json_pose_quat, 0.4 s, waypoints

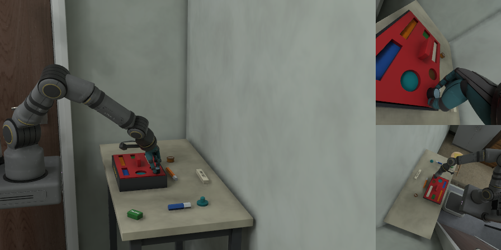R 516 -23 66, 18 -10 -98, 50 87 0, 13, tips 12 22 104, 12 58 106, 5 38 53. Base. Camera 222 -1632 703, 24 93 -28, 97 -24 1
{"arm": {"position": [0.516, -0.023, 0.066], "rotation": [0.100, 0.257, 0.961, -0.025], "gripper": 0.013, "thumb": [0.012, 0.022, 0.104], "index": [0.012, 0.058, 0.106], "middle": [0.005, 0.038, 0.053]}, "base": [0.000, 0.000, 0.000]}

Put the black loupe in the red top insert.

{"arm": {"position": [0.516, -0.023, 0.080], "gripper": 0.019, "thumb": [0.012, 0.017, 0.104], "index": [0.012, 0.062, 0.106]}}
